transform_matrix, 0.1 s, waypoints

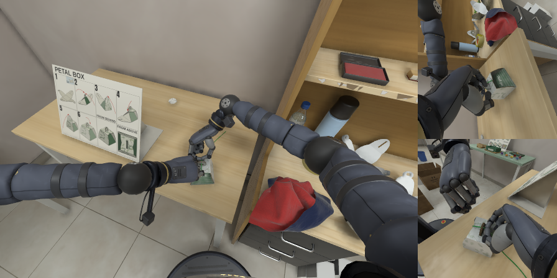R 473 7 79, -50 0 -87, -1 100 0, 0, tips 18 40 107, 19 51 108, 7 45 64, -10 43 57, -21 42 52. L 419 51 102, 57 0 -82, -1 100 0, 4, tips 18 -33 106, 18 -61 107, 6 -44 74, -10 -40 66, -21 -39 60. Base. Head -3 52. Camera 124 -2 652, 62 -3 -79, -5 -100 0
right matrix: -0.867 -0.008 -0.498 0.473 -0.007 1.000 -0.003 0.007 0.498 0.001 -0.867 0.079; gripper: 0.000; thumb: 0.018 0.040 0.107; index: 0.019 0.051 0.108; middle: 0.007 0.045 0.064; ring: -0.010 0.043 0.057; little: -0.021 0.042 0.052
left matrix: -0.819 -0.006 0.573 0.419 -0.005 1.000 0.004 0.051 -0.573 0.000 -0.819 0.102; gripper: 0.004; thumb: 0.018 -0.033 0.106; index: 0.018 -0.061 0.107; middle: 0.006 -0.044 0.074; ring: -0.010 -0.040 0.066; little: -0.021 -0.039 0.060
base: 0.000 0.000 0.000
head: -0.051 0.906

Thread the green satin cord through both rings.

right matrix: -0.868 0.003 -0.496 0.475 0.004 1.000 -0.002 0.006 0.496 -0.003 -0.868 0.080; thumb: 0.019 0.045 0.104; index: 0.020 0.047 0.105; middle: 0.007 0.045 0.065
left matrix: -0.822 -0.010 0.570 0.439 -0.010 1.000 0.004 0.009 -0.570 -0.003 -0.822 0.086; gripper: 0.002; index: 0.018 -0.061 0.108
base: 0.001 0.000 0.000
head: -0.052 0.905
